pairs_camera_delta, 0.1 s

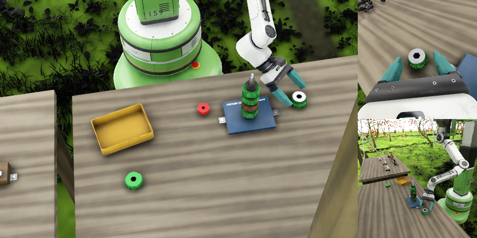R 391 -86 1821, 69 71 15, -61 68 -41, 80. Base. Camera 1522, -6 -56 -83

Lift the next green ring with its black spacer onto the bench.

position x=-31 y=-35 z=-14 rotation rx=+0.0 ry=+0.0 rz=-0.1 | base forward=+0 left=+0 turn_left=+0.0
